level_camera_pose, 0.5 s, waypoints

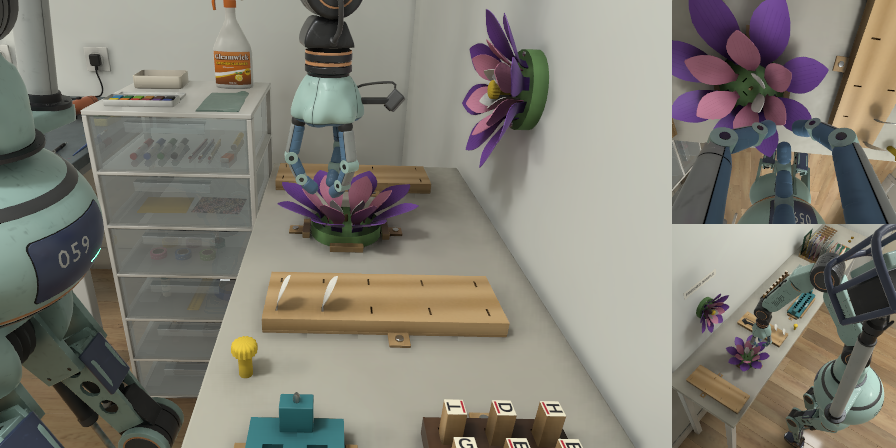R -6 258 655, 0 100 0, -39 0 -92, 22, tips 0 -19 146, 17 10 146, -17 10 147. Base. Camera 365, 1 44 90, 100 -3 0
R498565414500600500461500408022t500500500i500500500m500500500 B500500500

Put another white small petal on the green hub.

R494564395500600500544499410023
